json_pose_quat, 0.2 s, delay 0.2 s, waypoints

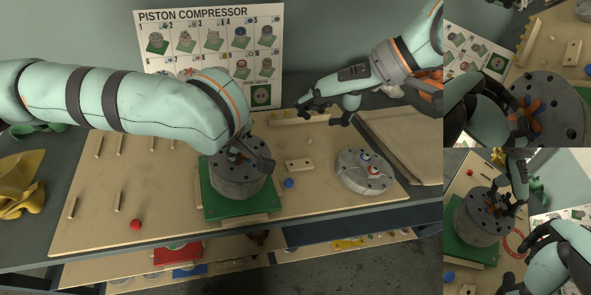R 474 -184 199, 0 0 -100, 34 94 1, 18, tips 14 18 90, 14 61 91, 5 37 63. L 454 -41 136, -1 1 -100, -90 43 1, 3, tips 15 -28 90, 15 -48 92, 6 -37 57. Base. Head -1 37. Camera 206 -3 461, 63 -1 -78, -2 -100 0
{"right": {"position": [0.474, -0.184, 0.199], "rotation": [0.001, 0.170, 0.985, 0.003], "gripper": 0.018, "thumb": [0.014, 0.018, 0.090], "index": [0.014, 0.061, 0.091], "middle": [0.005, 0.037, 0.063]}, "left": {"position": [0.454, -0.041, 0.136], "rotation": [0.001, 0.534, -0.846, -0.006], "gripper": 0.003, "thumb": [0.015, -0.028, 0.090], "index": [0.015, -0.048, 0.092], "middle": [0.006, -0.037, 0.057]}, "base": [0.000, 0.000, 0.000], "head": [-0.017, 0.646]}

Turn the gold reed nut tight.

{"right": {"position": [0.474, -0.183, 0.199], "rotation": [0.000, 0.177, 0.984, 0.000], "index": [0.014, 0.062, 0.091]}, "left": {"position": [0.455, -0.042, 0.135], "rotation": [0.003, 0.350, -0.937, -0.003], "gripper": 0.000, "thumb": [0.017, -0.045, 0.081], "index": [0.019, -0.031, 0.080], "middle": [0.006, -0.037, 0.056]}, "base": [0.001, -0.001, 0.000]}
